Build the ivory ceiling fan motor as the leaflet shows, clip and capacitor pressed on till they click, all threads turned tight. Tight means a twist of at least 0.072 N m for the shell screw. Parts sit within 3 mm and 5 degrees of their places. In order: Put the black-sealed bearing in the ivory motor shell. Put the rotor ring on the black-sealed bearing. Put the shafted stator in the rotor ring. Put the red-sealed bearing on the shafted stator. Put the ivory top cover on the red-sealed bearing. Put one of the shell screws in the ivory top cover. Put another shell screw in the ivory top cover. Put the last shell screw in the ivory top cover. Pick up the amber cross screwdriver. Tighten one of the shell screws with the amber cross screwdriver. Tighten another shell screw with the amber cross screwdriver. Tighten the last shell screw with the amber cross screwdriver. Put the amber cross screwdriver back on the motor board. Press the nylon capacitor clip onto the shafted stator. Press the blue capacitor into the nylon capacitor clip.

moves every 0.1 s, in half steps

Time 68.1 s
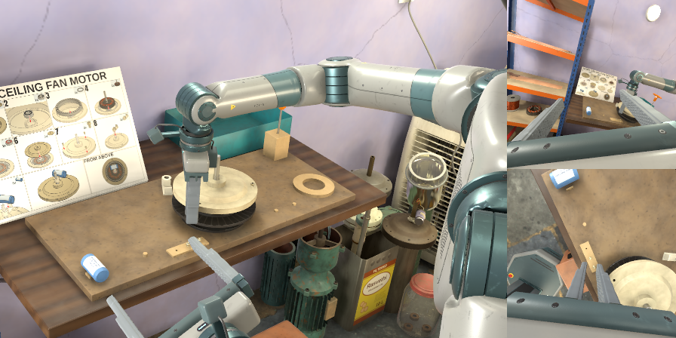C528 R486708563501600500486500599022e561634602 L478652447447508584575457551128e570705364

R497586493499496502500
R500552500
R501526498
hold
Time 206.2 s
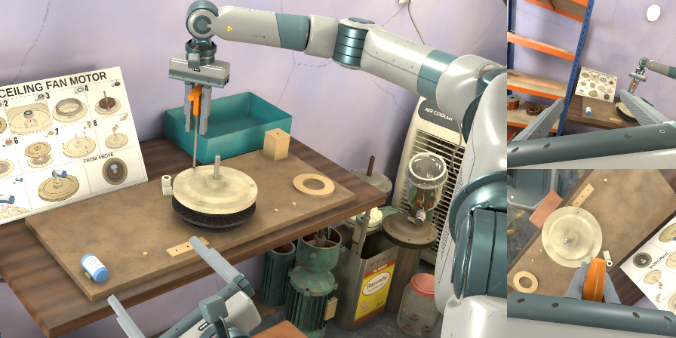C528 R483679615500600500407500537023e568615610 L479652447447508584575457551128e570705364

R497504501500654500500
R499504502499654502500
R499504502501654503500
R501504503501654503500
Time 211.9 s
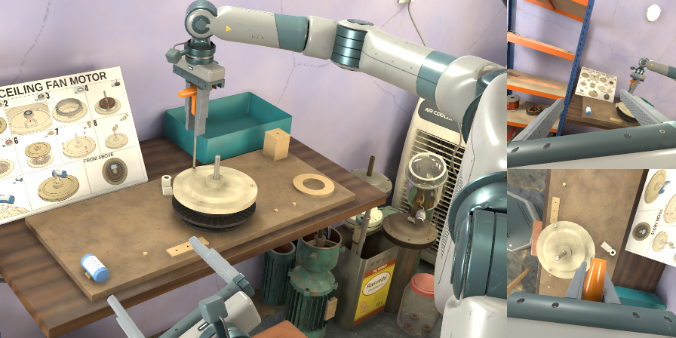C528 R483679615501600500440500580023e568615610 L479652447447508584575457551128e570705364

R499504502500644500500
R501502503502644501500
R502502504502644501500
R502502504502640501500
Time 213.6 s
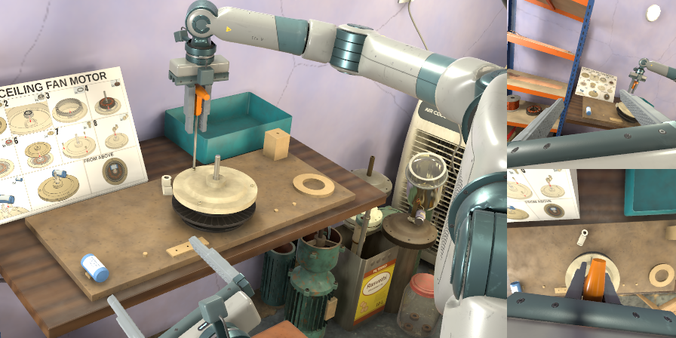C528 R483679617500600500591500542023e568618609 L479652447447508584575457551128e570705364

R504502500500590500500
R504502500500592500500
R504502500502588501500
R503502499502566501500
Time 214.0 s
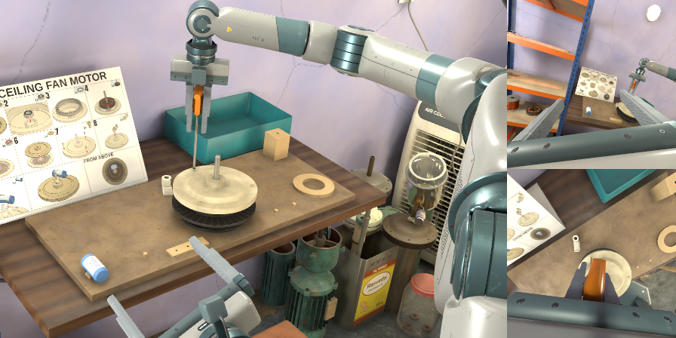C528 R484679617500600500600500493023e568619609 L479652447447508584575457551128e570705364

R503502499
hold
hold
hold
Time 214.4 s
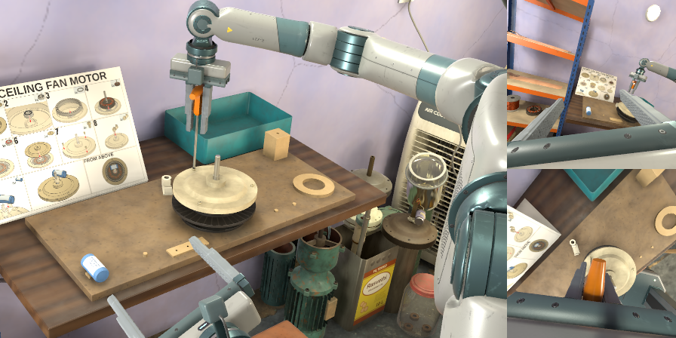C528 R484679617500600500597500477023e568619609 L479652447447508584575457551128e570705364

hold
R503502499500530500500
R503502499500558500500
R505502499500582500500
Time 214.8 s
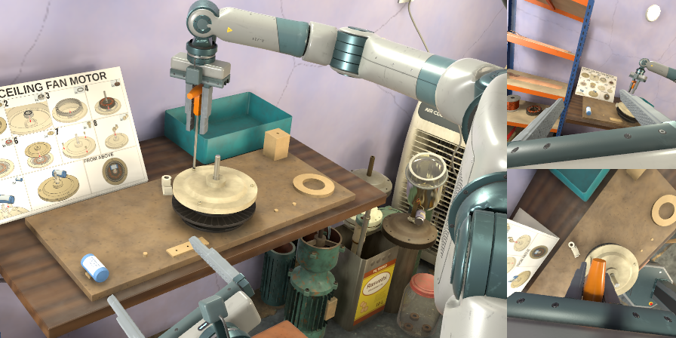C528 R484679617501600500592499460023e568619609 L479652447447508584575457551128e570705364

R505502499502590501500
R504502498502594501500
R504502498500590500500
R504502498500566500500
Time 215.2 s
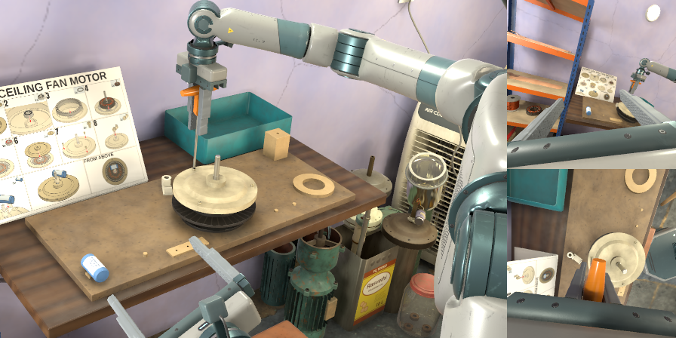C528 R484679616500600500562500421023e569620609 L479652447447508584575457551128e570705364

hold
hold
hold
R503502499500504500500
hold
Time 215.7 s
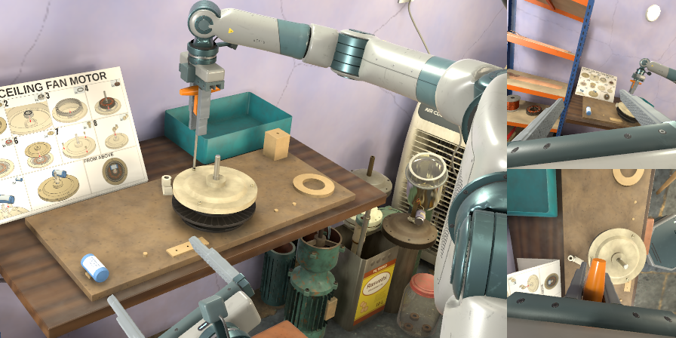C528 R484679616500600500554500416023e569621609 L479652447447508584575457551128e570705364

hold
R503492499500496500500
R502478501500488500500
R505460503500474500500
R510440511500458500500
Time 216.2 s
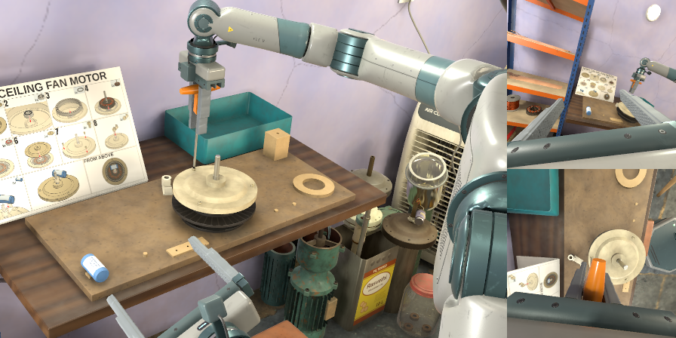C528 R484677617500600500558500419023e569620610 L478652448447508584575457551128e570705364

R531446533502448501500
R553464560500444500500
R570480585500442500500
R580490595500442500500
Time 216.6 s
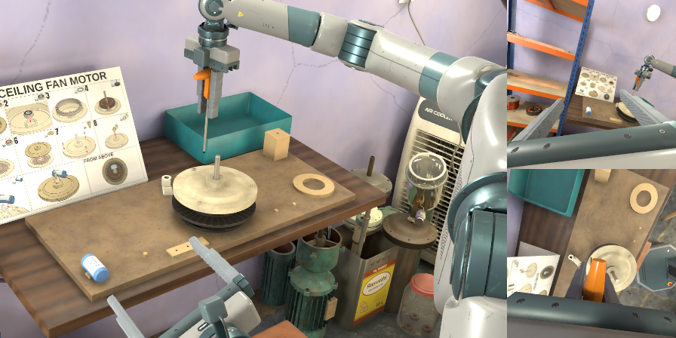C528 R491670624500600500580500439023e574616613 L478652447447508584575457551128e570705363

R582496596500442500500
R582496596500442500500
R583498595500442500500
R582496596502442501500
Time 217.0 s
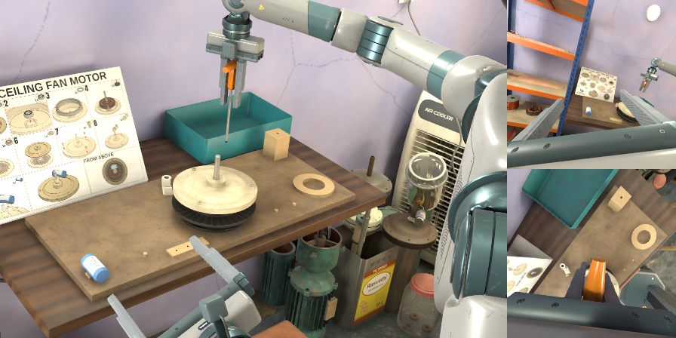C528 R504670640500600499595500468023e585614617 L479652448447508584575457551128e570705364

R582496596502442501500
R582496596502442501500
R583496595500442500500
R583496595501442498500
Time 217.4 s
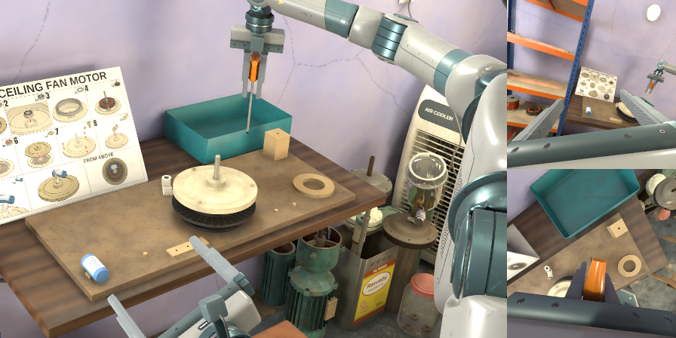C528 R517670656500600499600500500023e593613619 L479652448447508584575457551128e570705364

R583496595503442499500
R581498594503442499500
R581498594502442501500
R577502589502442501500
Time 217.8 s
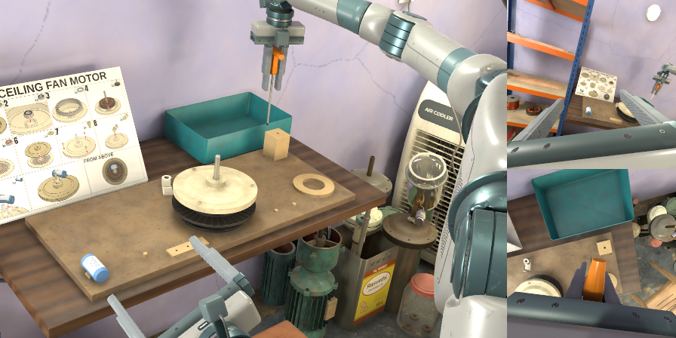C528 R528670670500600500596500528023e597611620 L479652448447508584575457551128e570705363

R560514567502442501500
R538526542503444499500
R517524518503460499500
hold
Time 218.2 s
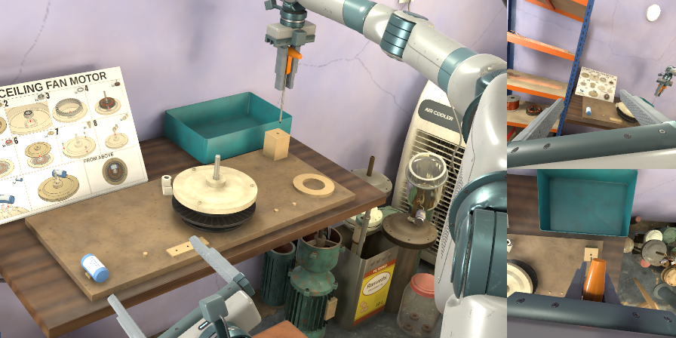C528 R538674681500600500581500559023e597611620 L479652448447508584575457551128e570705363

R503502499500492500500
hold
R502496497500498500500
hold
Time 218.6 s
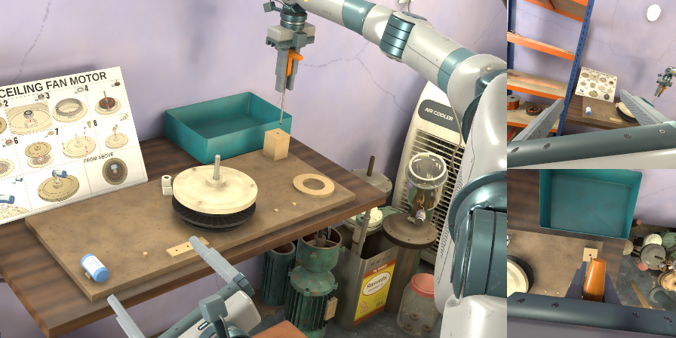C528 R538675682500600500579500562023e597612620 L479652447447508584575457551128e570705363

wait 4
R500496496
hold
hold
R499496495
R494498494
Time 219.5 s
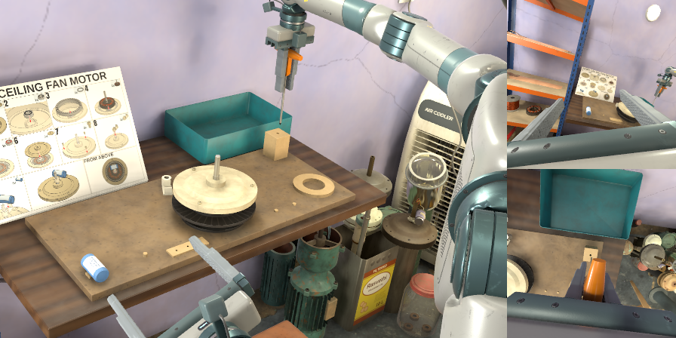C528 R538675682500600500578500562023e597612620 L479652448447508584575457551128e570705363

R494506494
R496516495
R500524496
R502528497
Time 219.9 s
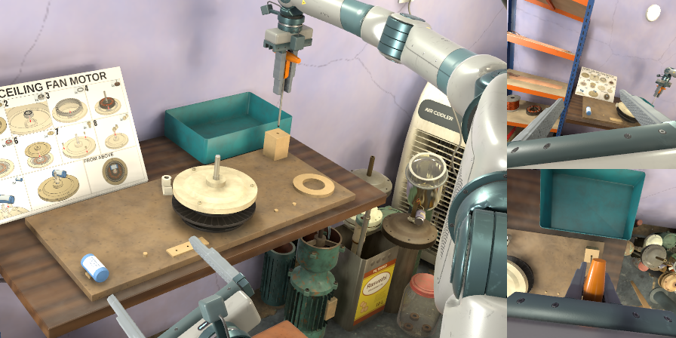C528 R537676681500600500578500562023e596613620 L478652447447508584575457551128e570705363

R502526497
R502522497
R501520498
R501520498
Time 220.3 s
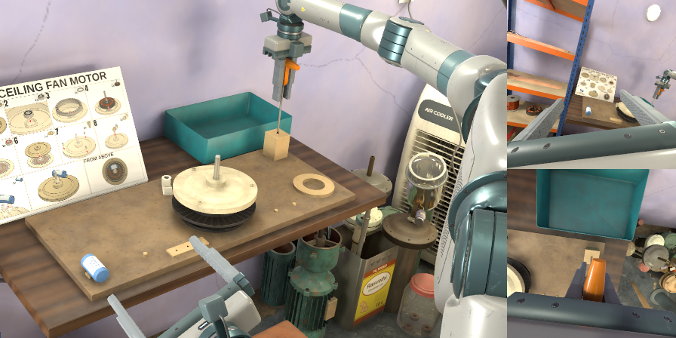C528 R537682681500600500578500562023e596615620 L479652448447508584575457551128e570705363

R502524497
R502530497
R502546497
R501558498
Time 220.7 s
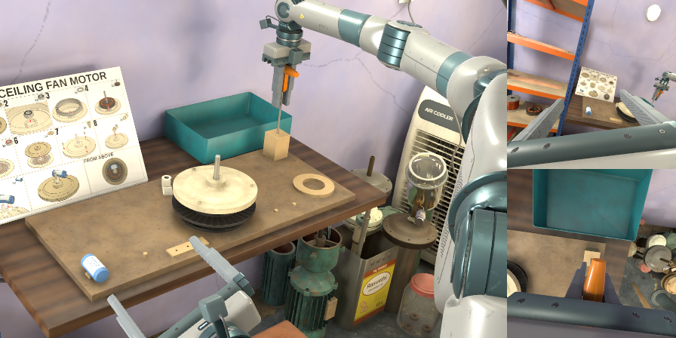C528 R537687681500600500578500562023e596617620 L479652448447508584575457551128e570705363

R502556497
R500548496
R500534496
R502526497
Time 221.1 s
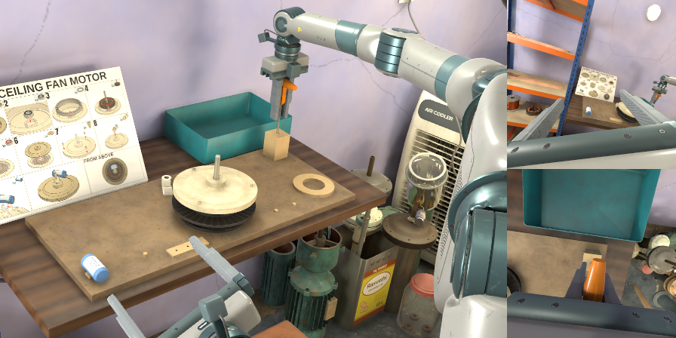C528 R537696681500600500578500562023e595621619 L478652448447508584575457551128e570705363

R501516498
hold
hold
hold
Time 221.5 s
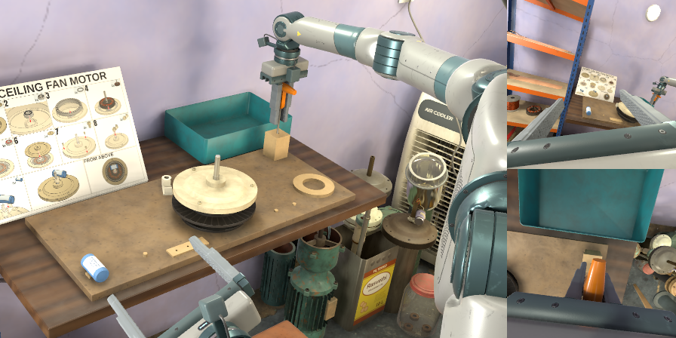C528 R537699681500600500578500562023e594622618 L479652447447508584575457551128e570705363

hold
R501496498500500500525
hold
hold
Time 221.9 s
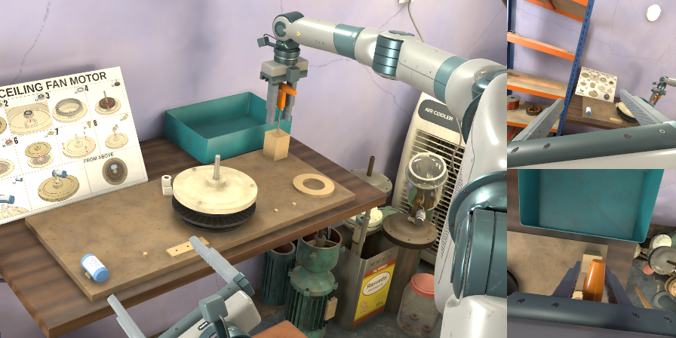C528 R537698681500600500578500562048e593622618 L479652448447508584575457551128e570705363

hold
R507490488
R520480475
R538472453
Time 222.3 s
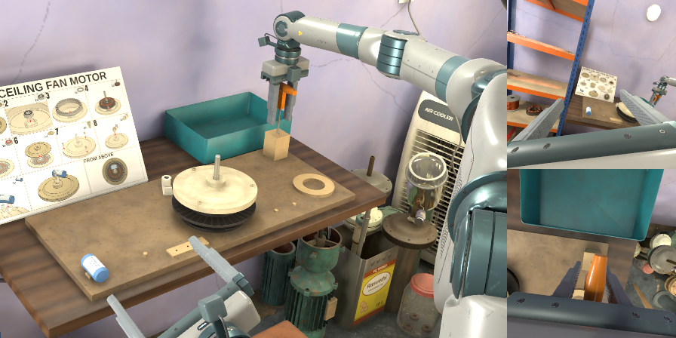C528 R537698680501600500578500562048e596621619 L478652448447508584575457551128e570705364

R559472430
R571468414
R571456410499500502500
R560432424
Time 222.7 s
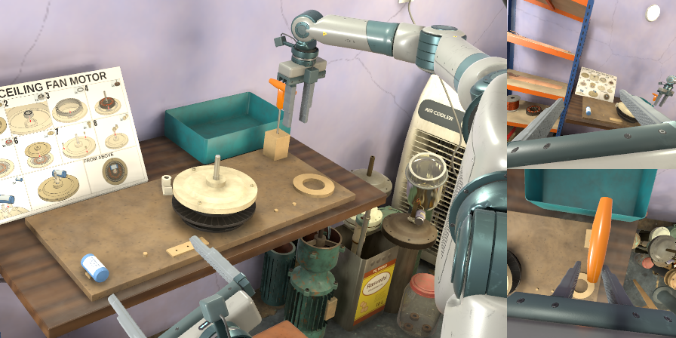C528 R548692667500600501578499562048e618617622 L479652448447508584575457551128e570705363

R538400448
R519378472
R505364489
R494374491498492499497e481472505
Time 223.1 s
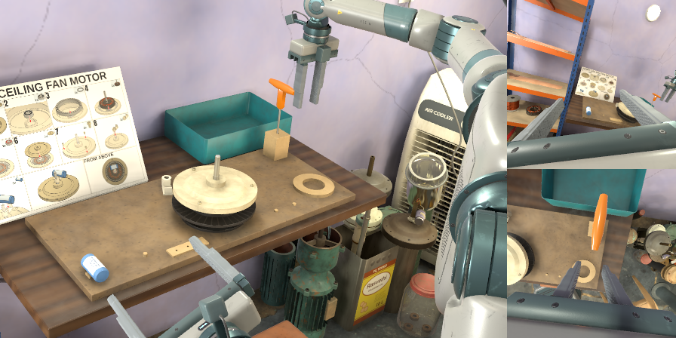C528 R551676662500600501578500562048e627611622 L479652447447508584575457551128e570705364

R473402486500472496500
R452436475502450492500
R428464468505428491500
R414484464506414490500
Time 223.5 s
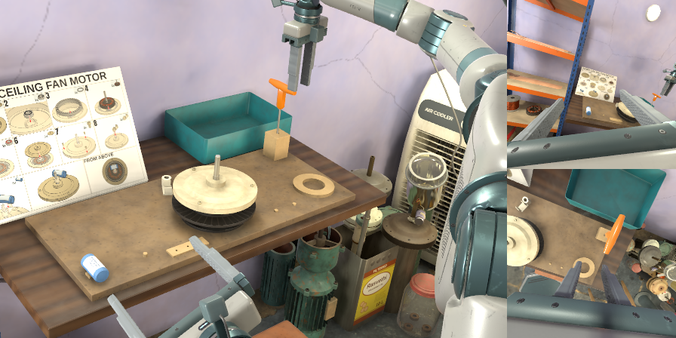C528 R543663659503600502557497582045e619609622 L479652448447508584575457551128e570705364

R406492462507408488500
R406496459507406488500
R406496459506406490500
R404496461506406490500
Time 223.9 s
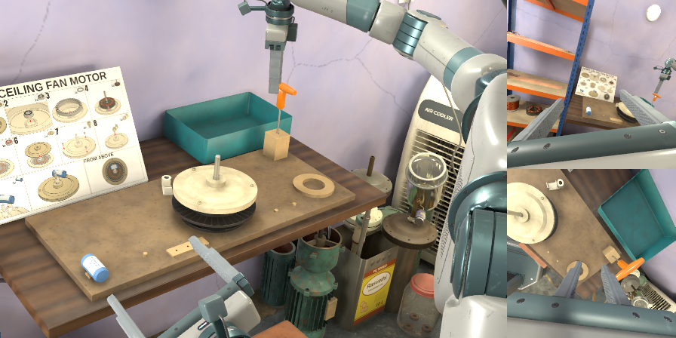C528 R530663654506600507515492599045e605610622 L478652448447508584575457551128e570705364

R404496461506406490500
R402496461506404490500
R401496459506404490500
R400496460508404491500
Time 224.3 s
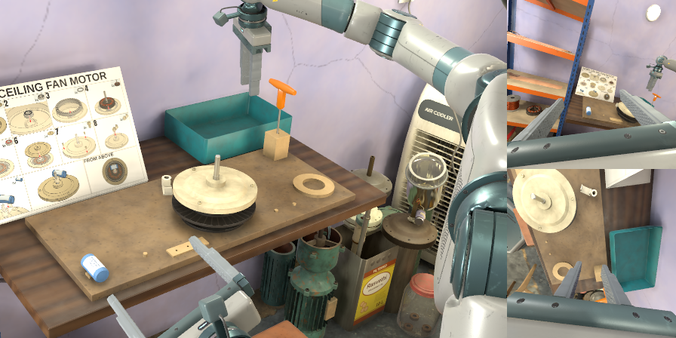C528 R514663648507599514462490592045e591611619 L478652448447508584575457551128e570705364

R400496460508406491500
R400496460508406491500
R401496459506406490500
R401496459506406490500
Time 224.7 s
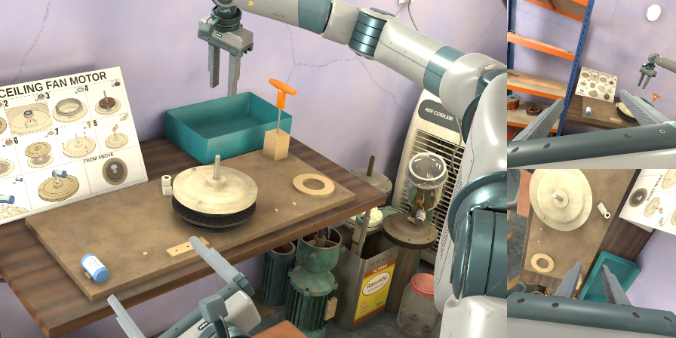C528 R495663642502598521416491554045e578610615 L478652448447508584575457551128e570705364

R399496458506404490500
R399496458508404491500
R398496459508404491500
R403500460508408491500
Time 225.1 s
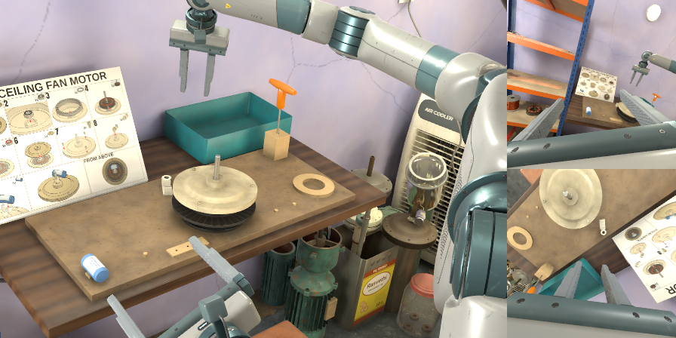C528 R478662635496597524400495503045e566608609 L478652447447508584575457551128e570705364

R411510462506414490500
R428534468505430491500
R454568479505454496500
R478602489503478499500
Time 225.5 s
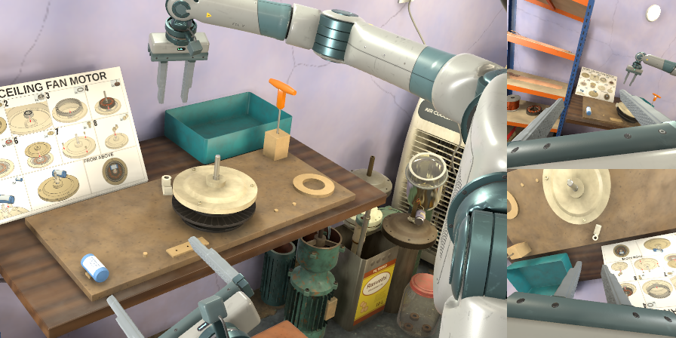C528 R467669631492597524406501467045e557609604 L478652447447508584575457551128e570705364

R493626496
R499636497
R501640498
R502638497
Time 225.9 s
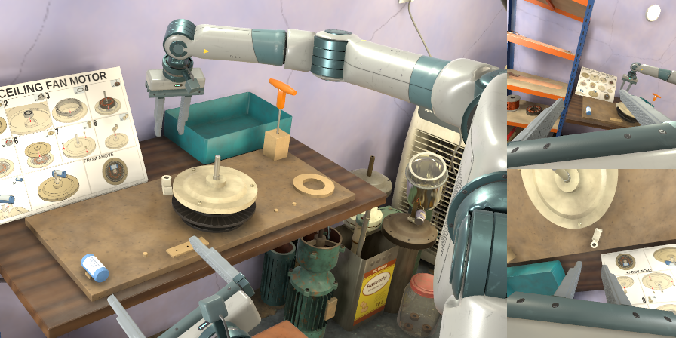C528 R466691631491597524406500465045e557620602 L479652447447508584575457551128e570705363

R503636499
R503626499
R503606499
R502576497
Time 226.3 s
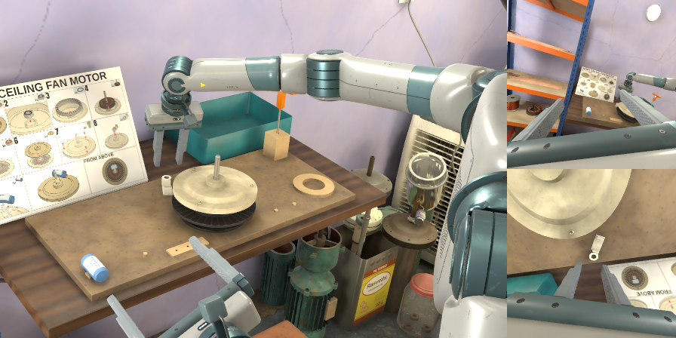C528 R466712631491597524406500465045e555630599 L478652447447508584575457551128e570705363

R502542497
hold
hold
hold
hold
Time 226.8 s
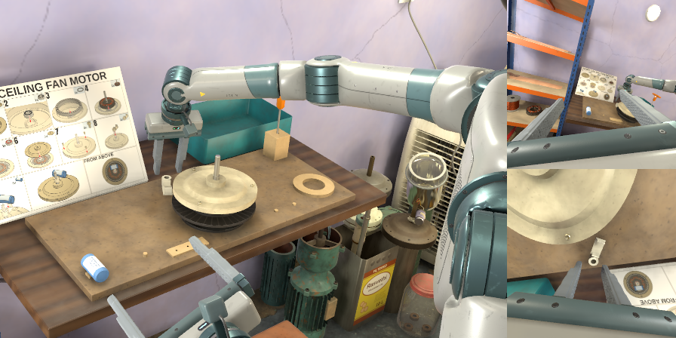C528 R466716631491597524406500465045e554632598 L478652447447508584575457551128e570705364

hold
hold
R502498501
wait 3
R500510496
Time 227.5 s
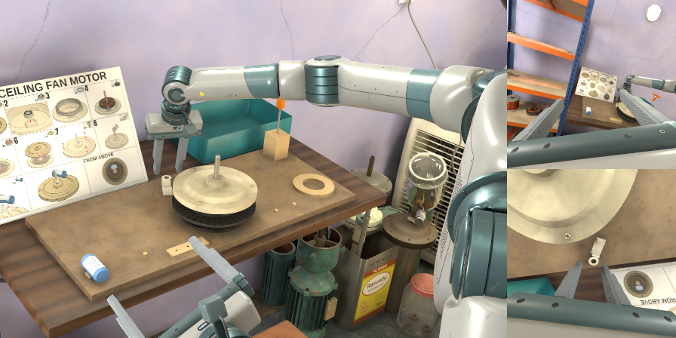C528 R466716631491597524406500465045e554632597 L478652447447508584575457551128e570705364

R497522493500502500500
R497532493
R499532495
R502524497
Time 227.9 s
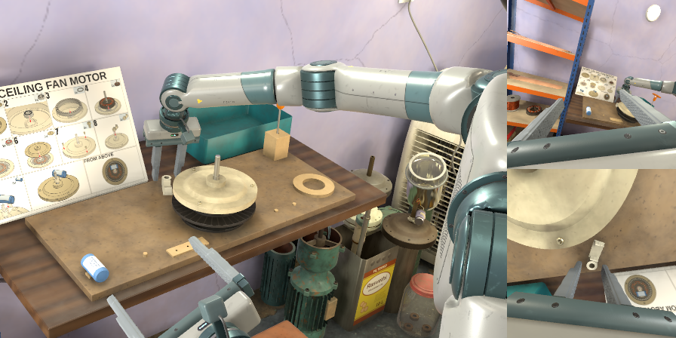C528 R466720630491597524406500466045e552635595 L478652447447508584575457551128e570705364

R504512498500500500466
R503502499
hold
hold
R501494498
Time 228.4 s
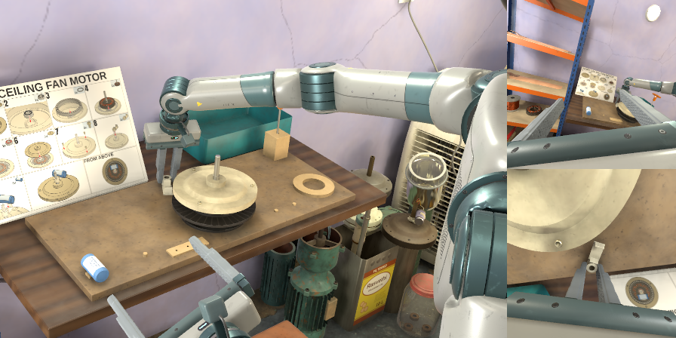C528 R466722630492597524406500466022e552636595 L478652447447508584575457551128e570705364

R503476499502506501500
R503456499502516501500
R505434499500540500500
R510420495500564500500
